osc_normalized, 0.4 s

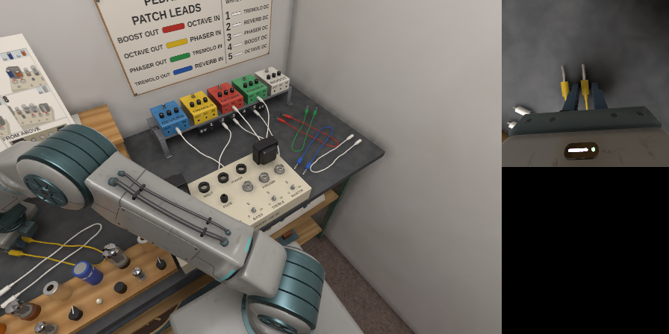R 555 509 15, 21 28 -94, 78 -62 -1, 23. Base. Head -30 50. Camera -9 112 666, 56 -32 -76, -50 -87 0

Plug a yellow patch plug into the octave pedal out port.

[0.000, 0.001, -0.015, 0.002, -0.004, -0.001, 1.00, 0.000, 0.000, 0.000, 0.000, 0.000]
